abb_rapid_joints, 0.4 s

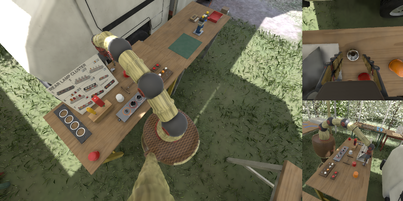R joints -3 55 16 50 0 59 -10, 822 38 66, 0 -1 -100, 23 -97 0, 68. Torso joints 268. Base. Camera 29 157 894, 31 -24 -92, -60 -80 1
MoveAbsJ [-2.8,54.8,15.9,49.6,-0.3,59.4,-10.4], vmax, fine, tool0;
g_MoveTo 68.3;
Set_torso [267.5];
Set_base [0.0,0.0,0.0];

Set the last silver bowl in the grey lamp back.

MoveAbsJ [-2.6,55.0,16.5,50.1,-0.3,58.1,-10.6], vmax, fine, tool0;
Set_base [0.0,-0.1,0.0];
